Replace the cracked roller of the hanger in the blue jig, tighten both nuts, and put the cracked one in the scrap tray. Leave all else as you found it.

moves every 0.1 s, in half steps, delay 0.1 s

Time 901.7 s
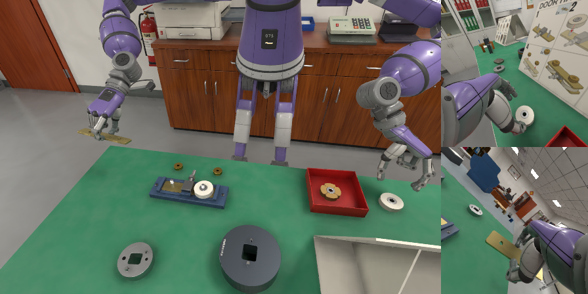C541 R413601381473591468484463409017t516525606i517568609m506545563r490543556e413528482 L606619349484593466409500541058t515490624i524417625m506416626r490460566e647544414

L500500500
hold
hold
L494514488t500504500i500496500m500496500
L488526478
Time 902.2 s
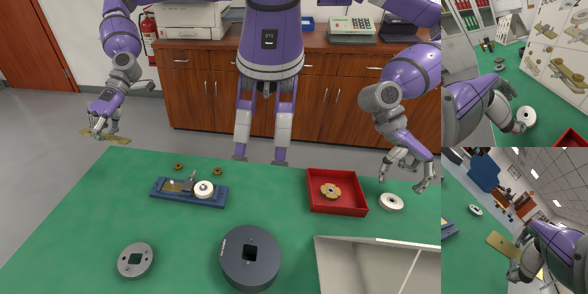C541 R413601381473591468484463409017t516525606i517568609m506545563r490543556e413528482 L606619349484593466409500541059t515490624i524417625m506416626r490460566e647545413

L488536478
L492538484
L498538494
L500532500
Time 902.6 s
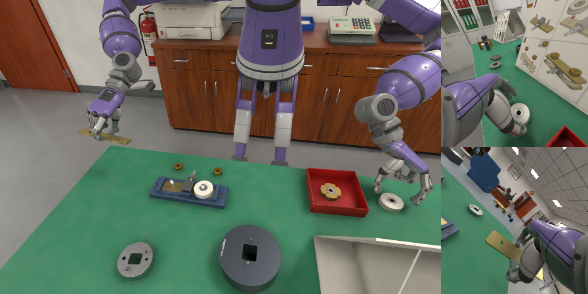C541 R413601381473591468484463409017t516525606i517568609m506545563r490543556e413528482 L604627344484593466409500541066t515493624i524413625m506412626r490460566e642550411

L500520500
hold
hold
Lm501499500
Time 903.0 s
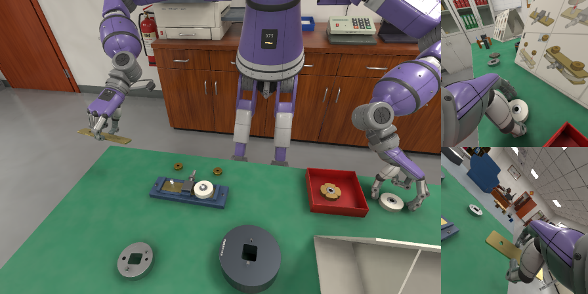C541 R413601381473591468484463409017t516525606i517568609m506545563r490543556e413528482 L604630344485593466409500541066t515493624i524413625m506413625r490460566e642551411

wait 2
Lt500495500i500505500m500505501
hold
Lt500495500i500505500
Lt500496500i500505500m499505500
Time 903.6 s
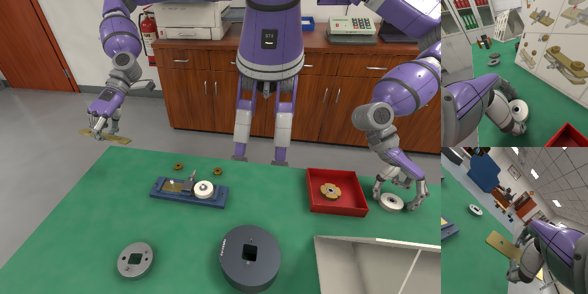C541 R413601381473591468484463409017t516525606i517568609m506545563r490543556e413528482 L604630344485593466409501541058t515489624i524418625m507415625r490460566e642551411

Lt500496500i500505500m499505500
Lt500496500i500505500m499505500
Lt500496500i500505500m500505500
Lt500501500i500505500m500505500
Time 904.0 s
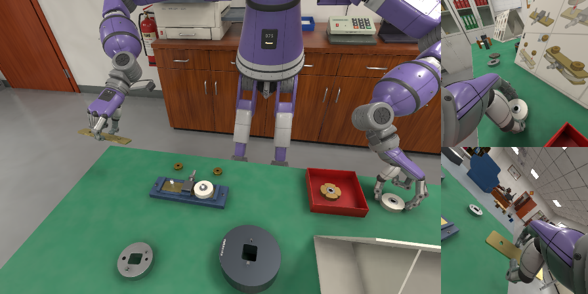C541 R413601381473591468484463409017t516525606i517568609m506545563r490543556e413528482 L604630344485593466409501541050t515486624i524423626m507419625r490460566e642551411

Li499500500m500505500
Li500499500m499505500
Lm499505500
Lm499505500
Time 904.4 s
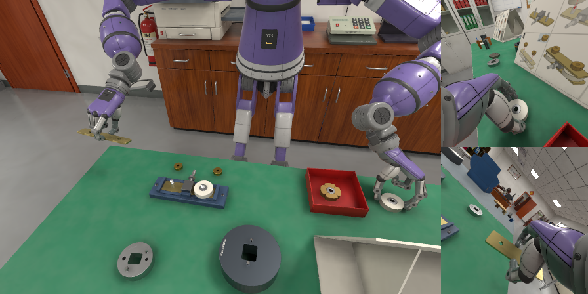C541 R413601381473591468484463409017t516525606i517568609m506545563r490543556e413528482 L604630344485593466409501541050t515488624i524423626m507423625r490460566e642551411

Lt500496500i500503500m500501500
Lt500488499i499506499m500503499r500500498
Lt501482497i499509498m500506498r500500497
Lt501482497m499508498
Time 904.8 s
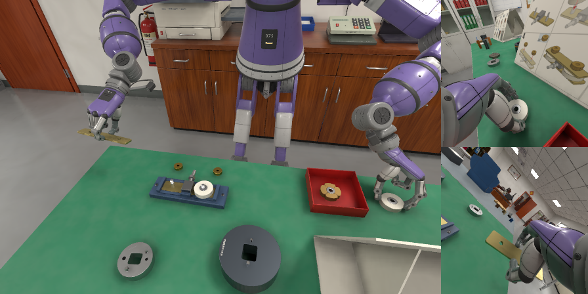C541 R413601381473591468484463409017t516525606i517568609m506545563r490543556e413528482 L604630344485593466409500541046t515485624i524425625m507423625r490460564e642551411

L500488502t501482497i499510498m499510498r500500497
L500460502r500500497
L496432500e518466498
L486414502500502500500r500499497e516462496
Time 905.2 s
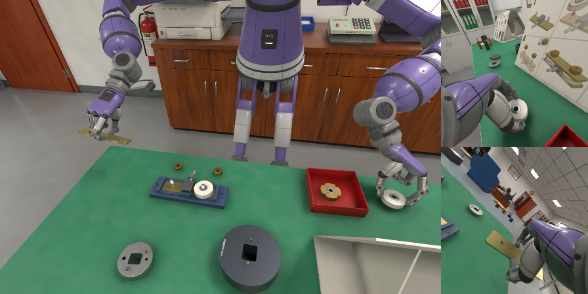C541 R413601381473591468484463409017t516525606i517568609m506545563r490543556e413528482 L604623345484593466409500541045t515485624i524425625m506424625r490460560e644548411

L458420506502508498500e504476490
L420440508502518498500e482500476
Rt500505499 L390466514504524498500r500499498e462522462
L376478516504526498500e448534456
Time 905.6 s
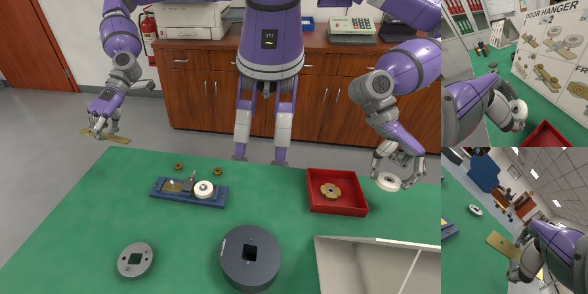C541 R413601381473591468484463409017t516525607i517568609m506545563r490543556e413528482 L589610347482593469414500551045t515485624i524425625m506424625r490458558e641547406

L376482514502528498500e438536456
L372484516502528498500r500499499e430534454
L372488516502528498500e424532454
L374490516502528500500e420528458
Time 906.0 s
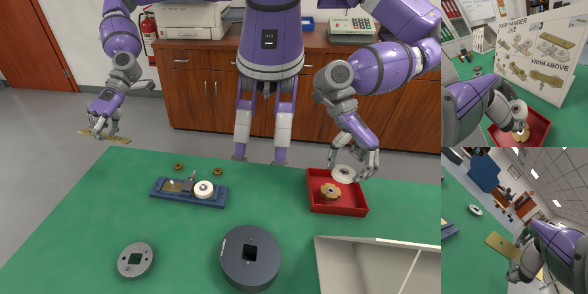C541 R413601381473591468484463409017t516524607i518567608m506545563r490543556e413528482 L563606350478594474426501567045t515485624i524425625m506424625r490457556e627554397

L370492516502528502500e414526460
L372492516500528502500e412520464
L374496516500528500500e410518470
L372498516500528502500e406514476
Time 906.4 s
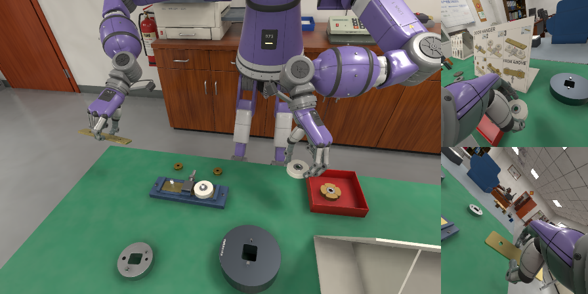C541 R413601381473591468484463409017t516524607i518567608m506545563r490543556e413528482 L535605354473594480441500581045t515485624i524425625m506424625r490457556e608558389

L374502516500528502500e408512482
L376504516500528502500e408508486
L376506516500528502500e408506492
L374506516500528504500e408502498
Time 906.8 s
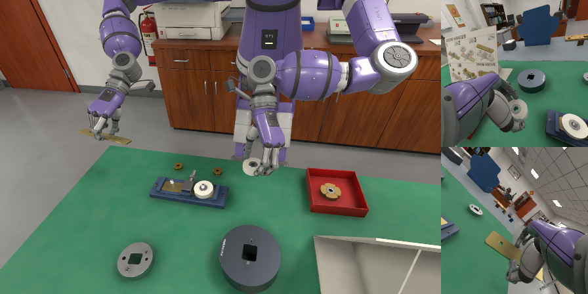C541 R413601381473591468484463409017t516524607i518567608m506545563r490543556e413528482 L508606357469594486458500591045t515485624i524425625m506424625r490457556e588560386

L376508516498526504500e410500502
L376510516498526506500t500483497i499509499e410498508
L390508514498524506500e420496510
L408504512498520504500
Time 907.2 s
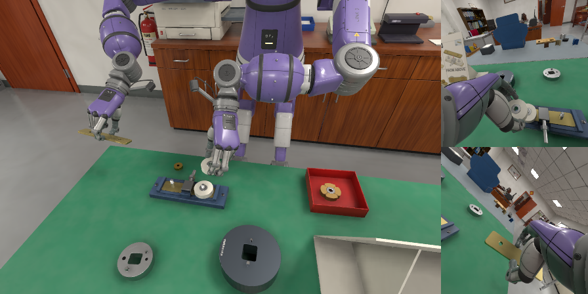C541 R413601381473591468484463409017t516524607i518567608m506545563r490543556e413528482 L483608360465593492476500597045t515485624i524425625m506424625r490457556e569560387

L436504508498514502500
L472502504
L496500500500502502500
L502500500
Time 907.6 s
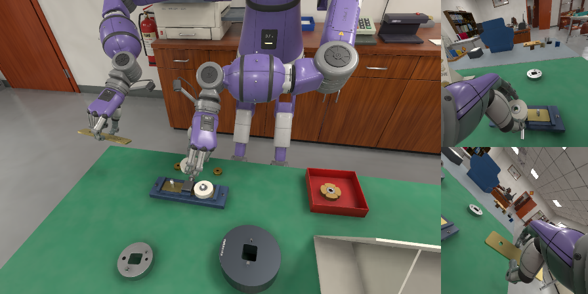C541 R413601381473591468484463409017t516524607i518567608m506545563r490543556e413528482 L474608362464593493482500598045t514485624i524425625m506424625r490457556e563560389

hold
hold
Rt500506497
hold
hold
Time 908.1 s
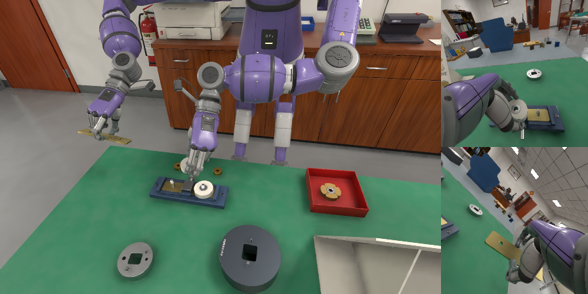C541 R413601381473591468484463409017t516524607i518567608m506545563r490543556e413528482 L474608362463593494482500598045t514485624i524425625m506424625r490457556e563560389

L476506494496500500500
L450514490494500500500
L434520490492500500500
L436524490492500500500e432492530
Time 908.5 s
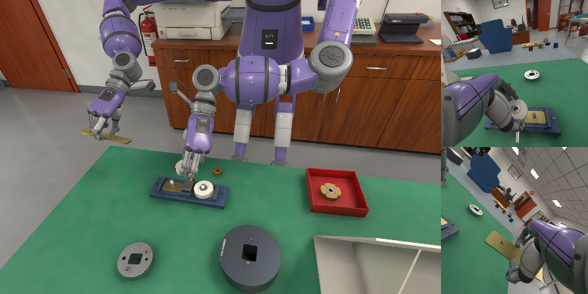C541 R413601381473591468484463409017t517524607i518567608m506545563r490543556e413528482 L468610360463593491483502598045t514485624i524425625m506424625r490457556e554560392

L458528494494500500500
L482530496
L496528500
L500520500
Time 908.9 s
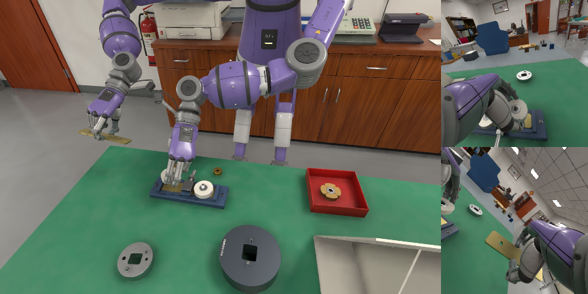C541 R413601381473591468484463409017t517524607i518567608m506545563r490543556e413528482 L460616359464592488482506598045t514485624i524425625m506424625r490457556e547560397

L500512502
hold
hold
hold
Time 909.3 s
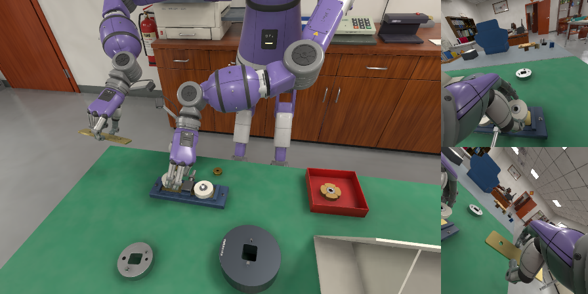C541 R413601381473591468484463409017t517524607i518567608m506545563r490543556e413528482 L460618359463592488483506598045t514485624i524426625m506424625r490457556e547561397

L500510500
L500522500
L500528500
L502524500
L502516500
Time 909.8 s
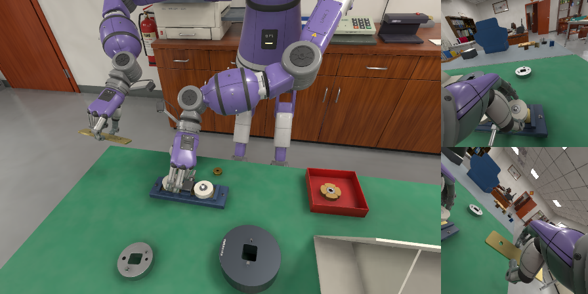C541 R413601381473591468484463409017t517524607i518567608m506545563r490543556e413528482 L460623359463592488483506598045t514485624i524426625m506424625r490457556e546562399

hold
hold
hold
Lt501491499i499505499m500505499
Lt499500500i500501500m500501500
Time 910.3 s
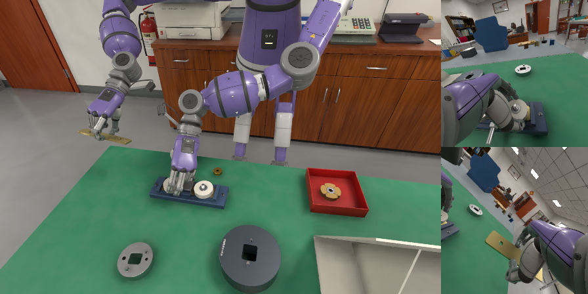C541 R413601381473591468484463409017t517524607i518567608m506545563r490543556e413528482 L460624359463592488483506598045t515485624i524425625m506424625r490457556e546563400

L500498500t500501500i500499500m500499500
Lt500501500i500498500m500498500
Lt500501500i500498500m500498500
L500500500t500502500i500497500m500497500
Lt500507500i500490500m500492500r500501504
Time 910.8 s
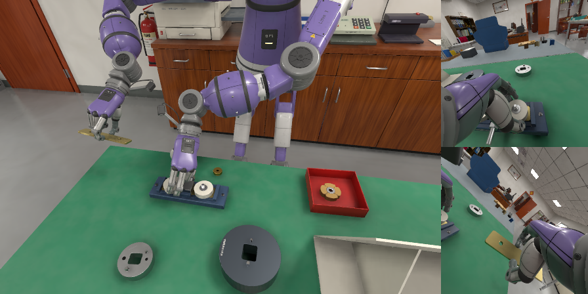C541 R413601381473591468484463409017t517524607i518567608m506545563r490543556e413528482 L460624359463592488482506598050t515487624i524423626m506422625r490457556e546562400

Li500490500m500492500r500502506
Lm500494500r500503507
Lr500501505
Lr500501504
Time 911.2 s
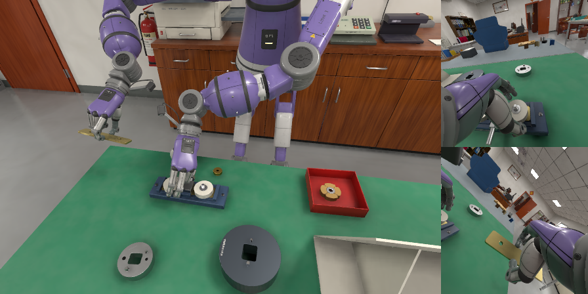C541 R413601381473591468484463409017t517524607i518567608m506545563r490543556e413528482 L460624359463592488482506598066t515494624i524413626m506413625r490460563e546563400

Lr500500502
hold
L500498500
hold
hold
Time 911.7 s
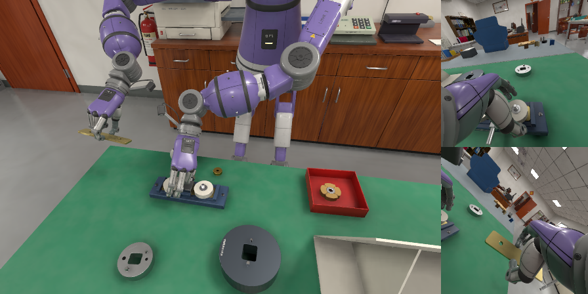C541 R413601381473591468484463409017t517524607i518567608m506545563r490543556e413528482 L460624359463592488483506598067t515494624i524413626m506413625r490460566e546562400

L502484500
L502458500e508484480
L508434498498500500500e518474468
L520420496498500498500
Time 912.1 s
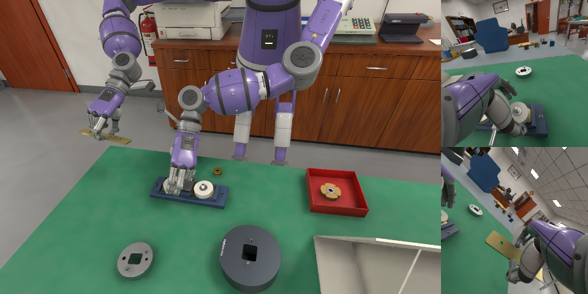C541 R413601381473591468484463409017t517524607i518567608m506545563r490543556e413528482 L460618359463592488482506598067t515494624i524413626m506413625r490460566e548560396

L550424488496502496500
L588448478492502492500
L618468472488502488500e606488452
L628478470488502486500e612484458
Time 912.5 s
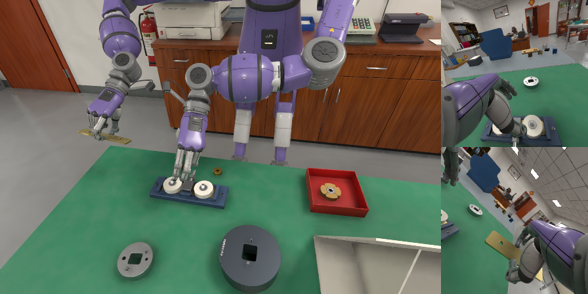C541 R413601381473591468484463409017t517524607i518567608m506545563r490543556e413528482 L474604356467593484483511598067t515494624i524413626m506413625r490460566e564557387

L634480468488502486500e618480466
L632482470488504488500e618480478
R512500494504500500500 L632482470488504488500e618476488
R534506482508500496500 L632484468488502486500e616472496
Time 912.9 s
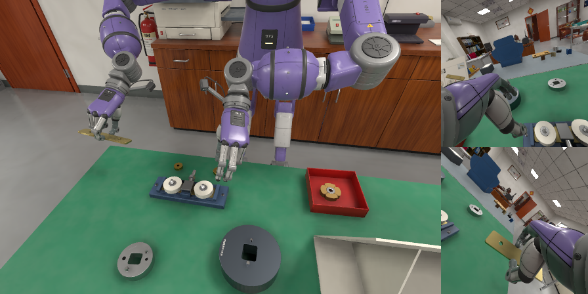C541 R413601381473591468484463409017t517524607i518567608m506545563r490543556e413528482 L501600349474593475487522597067t515494624i524413626m506413625r490460566e589552381

R560510468512502490500 L630484468490502486500e614468506
R580516456518502484500 L632482468490502486500e616464514
R594518450520500482500 L632480468488502486500e614462524
R600518448522498482500 L630484470488502486500e608462534
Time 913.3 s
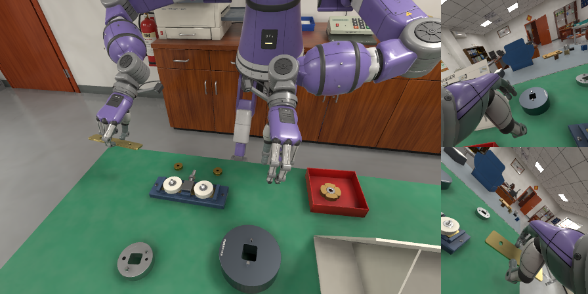C541 R427604374481596478481474405017t517524607i518567608m506545563r490543556e415539472 L529596342483593468491531595067t515494624i524413626m506413625r490460566e613545384

R600518448522498482500 L626482470488502488500e602460542
R598518448522500482500 L618484472490502488500e592464546
R590518452520500484500 L600486476492502490500e574470544
R580514458518500486500 L578490482494502492500e556476536
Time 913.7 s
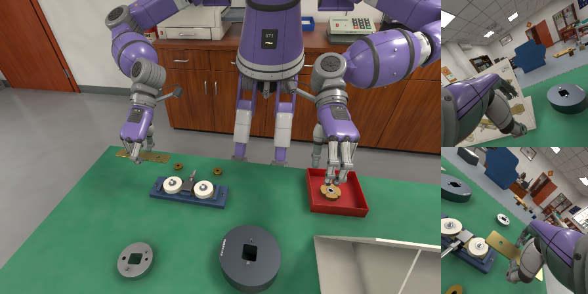C541 R448609364494600493479492403017t517524607i518567608m506545563r490543556e421551455 L555592336491591461496539592067t515494624i524413626m506413625r490460566e632538393

R554508470512500490500 L550492490496500496500
R524504486 L522498496
hold
L498500500500500498500
